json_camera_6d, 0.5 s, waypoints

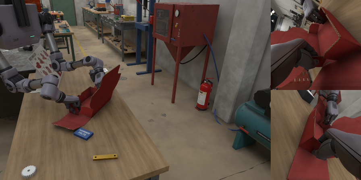R -365 129 1145, 20 87 45, 57 -48 67, 0, tips 15 39 123, 21 49 125, 5 52 125, -12 43 56, -28 40 50. L -219 16 1312, 43 87 25, 12 -33 94, 0, tips 13 -43 122, 21 -53 125, 5 -55 124, -11 -40 61, -27 -38 56. Base. Camera 1447, 1 -89 -45
{"right": {"position": [-0.365, 0.129, 1.145], "rotation": [-0.798, -0.124, 0.590, 0.568, -0.481, 0.668], "gripper": 0.000, "thumb": [0.015, 0.039, 0.123], "index": [0.021, 0.049, 0.125], "middle": [0.005, 0.052, 0.125], "ring": [-0.012, 0.043, 0.056], "little": [-0.028, 0.040, 0.050]}, "left": {"position": [-0.219, 0.016, 1.312], "rotation": [-0.894, 0.375, 0.245, 0.118, -0.331, 0.936], "gripper": 0.000, "thumb": [0.013, -0.043, 0.122], "index": [0.021, -0.053, 0.125], "middle": [0.005, -0.055, 0.124], "ring": [-0.011, -0.040, 0.061], "little": [-0.027, -0.038, 0.056]}, "base": [0.000, 0.000, 0.000]}

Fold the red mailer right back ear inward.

{"right": {"position": [-0.366, 0.133, 1.148], "rotation": [-0.795, -0.122, 0.594, 0.571, -0.481, 0.665], "gripper": 0.000, "thumb": [0.027, 0.079, 0.100], "index": [0.019, 0.025, 0.111], "middle": [0.005, 0.030, 0.109], "ring": [-0.012, 0.043, 0.056], "little": [-0.027, 0.039, 0.051]}, "left": {"position": [-0.234, 0.033, 1.328], "rotation": [-0.895, 0.372, 0.246, 0.117, -0.336, 0.934], "gripper": 0.000, "thumb": [0.021, -0.080, 0.099], "index": [0.019, -0.032, 0.114], "middle": [0.005, -0.035, 0.112], "ring": [-0.011, -0.041, 0.057], "little": [-0.027, -0.039, 0.051]}, "base": [0.000, 0.000, 0.000]}
